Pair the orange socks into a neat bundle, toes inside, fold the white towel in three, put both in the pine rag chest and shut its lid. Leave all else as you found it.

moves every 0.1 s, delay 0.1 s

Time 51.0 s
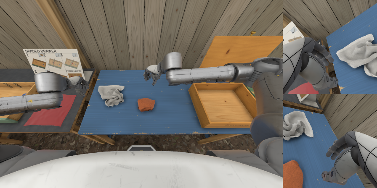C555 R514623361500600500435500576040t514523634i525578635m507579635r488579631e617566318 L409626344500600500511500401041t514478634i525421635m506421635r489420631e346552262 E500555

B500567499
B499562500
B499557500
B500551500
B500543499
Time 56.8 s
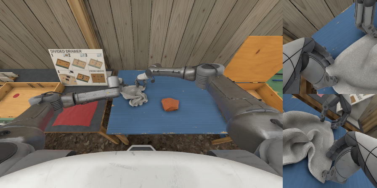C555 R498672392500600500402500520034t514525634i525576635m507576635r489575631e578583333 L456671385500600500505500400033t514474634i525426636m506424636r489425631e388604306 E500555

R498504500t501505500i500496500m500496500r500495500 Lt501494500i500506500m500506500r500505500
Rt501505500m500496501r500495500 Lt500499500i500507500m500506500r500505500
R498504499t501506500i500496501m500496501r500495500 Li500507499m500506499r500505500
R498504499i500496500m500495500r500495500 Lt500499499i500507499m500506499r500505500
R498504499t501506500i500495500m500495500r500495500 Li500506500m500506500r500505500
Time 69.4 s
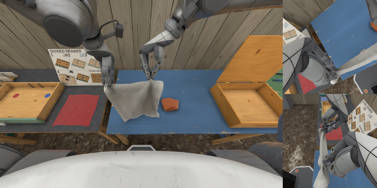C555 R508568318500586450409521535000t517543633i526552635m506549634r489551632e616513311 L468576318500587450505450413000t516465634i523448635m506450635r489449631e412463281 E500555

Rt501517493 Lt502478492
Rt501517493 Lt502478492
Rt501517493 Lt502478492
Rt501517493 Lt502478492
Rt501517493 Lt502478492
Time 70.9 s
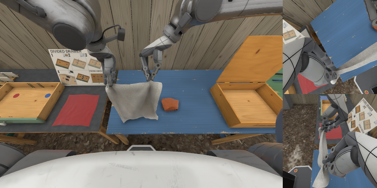C555 R508574322500586450409521535000t517543633i526552635m506549634r489551632e615516314 L468580322499587450505450413000t516465634i523448635m506450635r489449631e410467288 E500555

R500525534503501500500t501517493 L499521534502500500500t502478492e501522531
R500527536504500500500t501517493 L500524535504500500500t502478492e498527533
R500531537506500500500t501517493 L500530534506500500500t502478492e491536536
R500536536508500500500t501517493 L500535534508500499500t502478492e484545538
R499539535509500500500t501517493 L499537533509499499500t502478492e487545535
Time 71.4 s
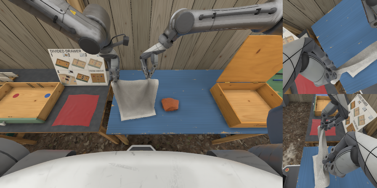C555 R508588340500588453409519536000t517543633i526552635m506549634r489551632e611526320 L468592339499588453505453412000t516465634i523448635m506450635r489449631e408480304 E500555

R499540535509500500500t501517493 L499537533509499499500t502478492
R500540535509500500500t501517493 L500538532509500500500t502478492e495543529
R501540535509500501500t501517493 L501538532510500500500t502478492e494546528
R501540535509500500500t501517493 L500538532510500499500t502478492
R500540535510500500500t501517493 L500537533509500499500t502478492
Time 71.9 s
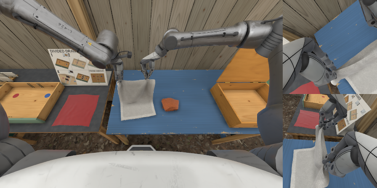C556 R508612361500594467409513538000t517543633i526552635m506549634r489551632e605540327 L468615359499595468505468405000t516465634i523448635m506449635r489449631e404506321 E500555

R499540535510501500500t501517493 L500538533509500499500t502479492
R500540535509501500500t501517493e484527510 L501538533509500499500t502479493
R500540536509500500500t501517493e482527509 L500538532509500499500t502479493e502527512
R500539535510500500500t501517493e481529508 L500537532510500500500t502479493e507542515
R500539535510500501500t501517493e480531507 L501537533510500500500t502479493e505547514
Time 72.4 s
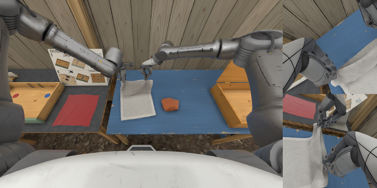C556 R508633380500598481409508540000t517543633i526552635m506549634r489551632e597554331 L468634377500598481505481402000t516464634i523448635m506449635r489449631e407524330 E500555

R500540535509500501500t501517493 L501538533509499500500t502479493
R499540535509500500500t501517493 L501537533509500499500t502479493
R500540535509501500500t501517493 L500537533509500499500t502479493
R500537535508501500500t501517493 L499535532508500500500t502479492e512544507
R500533534507500500500t501517493 L501532532506500500500t502479492
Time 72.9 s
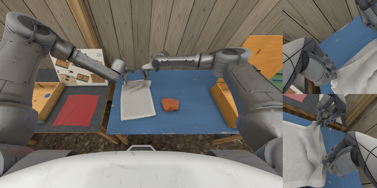C556 R508652397500600494409502540000t517543633i526552635m506549634r489551632e588567333 L468652393500600494505494400000t516464634i523448635m506449635r489449631e409544334 E500555

R499526532505500500500t501517493 L502527531505500500500t502479492
R500523530t501517493 L501523529t502479493
R499516524t501517493 L501516523t502479493e519521503
R499511515t501517493 L500510516t502479493
R500504506t501512495i496493497m500501499r500504500 L501504508t501484494i500508496m501501498r499495501
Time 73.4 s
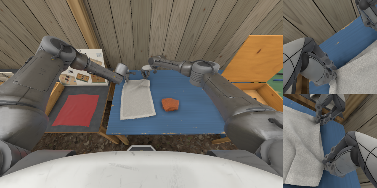C556 R508667414500600499409500541000t517544633i526552635m506549634r489551632e566583333 L468667409499600499505500400000t516464634i523448635m506449635r489449631e419560336 E500555

Rt498496499i500508500m501513501r500516501 Lt499499499i503489502m501487501r499484502
R500498498t497481501i500524501m501530503r500526500 Lt498512500i502478501m501478500r500475501
Rt496476502i500526501m501525503r500521500 Lt497517500i501475500m500475500r500473500
Ri500520500m499515499r500511499 Lt497516501i499480499m500482500r500484498
Ri499508499m499507498r500507500 Lt499507500i499491499r500494498
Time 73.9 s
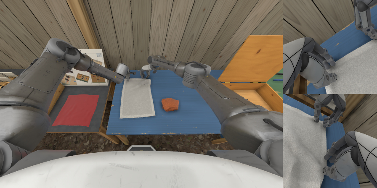C556 R508668416500600500409500541034t514526634i526575636m508576637r488576632e564584333 L468668410499600500505500400034t514475634i526425636m507425635r489421633e419561336 E500555

hold
Rm500503500r500503500
Ri500501500
hold
hold
hold
L500499499
hold
L500499499
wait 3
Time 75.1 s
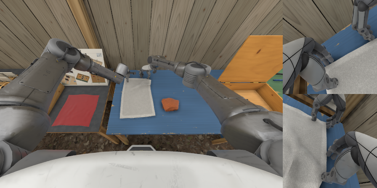C556 R508668416500600500409500541044t514521634i525581635m507581635r488581631e564584333 L468668411500600500505500400044t514479634i525420635m507419635r489419631e419561336 E500555

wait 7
R501497496 L500499500
hold
R502497497
hold
R500498497
hold
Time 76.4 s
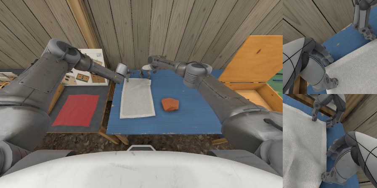C556 R508668416500600500409500541044t514521634i525581635m507581635r488581631e565583333 L468668411499600500505500400044t514479634i525420635m507419635r489419631e419561336 E500555

R502493495 L499494497
R505485493 L496486494
R509473489e529480503 L492474490
R512462485 L489464485
R514460480500503500500 L488462480e479466495
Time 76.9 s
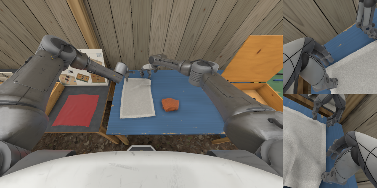C556 R510663413500600500409500541044t514521634i525581635m507581635r488581631e573579333 L466663409499600500505501400044t514479634i525420635m507419635r489419631e416556335 E500555

R513468475500507500500 L489469476
R510483470500512500500 L493483471
R506496467499516500500 L497496468
R503505463499518501500 L499505465e491502496
R502508462499519501500 L500507465e490502496
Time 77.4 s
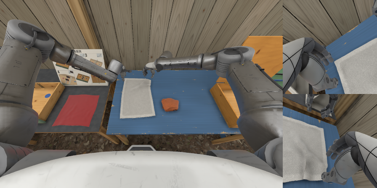C556 R515651400501600500418500557044t514521634i525581635m507581635r488581631e597565330 L462652395500600501505501400044t514479634i525420635m507419635r489419631e403546332 E500555

R502509462499519501500 L500507465499499500500e490506496
R502507464500520501500 L500507465e493507497
R503509463500520500500 L500509463e492508497
R503509464500520500500 L500509464e492510497
R502509464500520500500 L500508464e493510497
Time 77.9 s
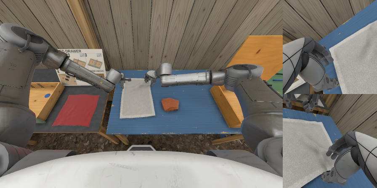C556 R516655382500600500442500581044t514521634i525581635m507581635r488581631e608581320 L462655378500600500506500400044t514479634i525420635m507419635r489419631e398548330 E500555

R503509464500520500500 L500508465e495511498
R503509465500520500500 L500508465e496511498
R503509464499520500500 L500508465e495513497
R502508465499519499500 L500508466500499500500e495514497
R502508467499518499500 L500507467e490522493
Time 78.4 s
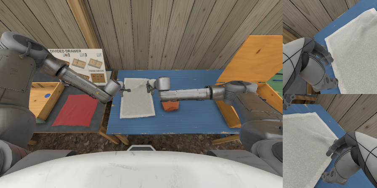C556 R518659366499600501470499595044t514521634i525581635m507581635r488581631e610593313 L462659362500600500506500400044t514479634i525420635m507419635r489419631e395553328 E500555

R502507473500515499500 L500506473e489522492
R502505481500511499500 L500504481e493513495
R501503489 L500503489e500507499
R501502495499502499500
hold
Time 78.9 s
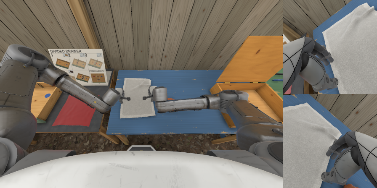C555 R519662354499600501492499600044t514521634i525581635m507581635r488581631e608602309 L462662350500600501507501400044t514479634i525420635m507419635r489419631e392561326 E500555

hold
hold
hold
R500500500
R499501501
hold
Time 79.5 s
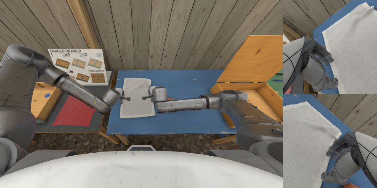C555 R519662354500600500493500600044t514521634i525581635m507581635r488581631e607602309 L462662350500600500507500400044t514479634i525420635m507419635r489419631e392561326 E500555

hold
hold
R501506499 L500506499
R501514499 L500513499
R500520499 L500520499
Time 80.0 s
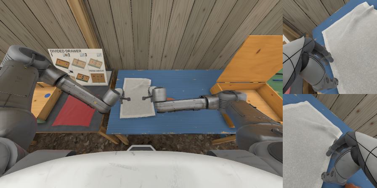C555 R518665354500600500493500600044t514521634i525581635m507581635r488581631e607604308 L462665350499600500507500400044t514479634i525420635m507419635r489419631e392563326 E500555

R500521499 L500521499e505516500
R500518499 L500518499e505511501
R500512499 L501511499e503509500
L500505498e501504500
Rt500502500i500499500m500499500r500498500 Lt500498500i500501500m500502500r500501500e501503500
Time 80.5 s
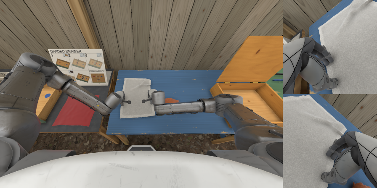C555 R518672355500600501493499600044t514521634i525581635m507581635r488581631e605607307 L462672351500600501507501400043t514479634i525419635m507419635r489419631e393568326 E500555

Rt501505500i500496500m500496500r500495500 Lt501496500i500504500m500505500r500504500
Rr500495500 L500504499
Ri500496500m500496501r500495500 Li500504500m500505500r500504500
Rt501505500i500496500m500496501r500495500 Li500504500m500505500r500504500
R501505499t501505500i500496500m500496500r500495500 Li500504500r500504500
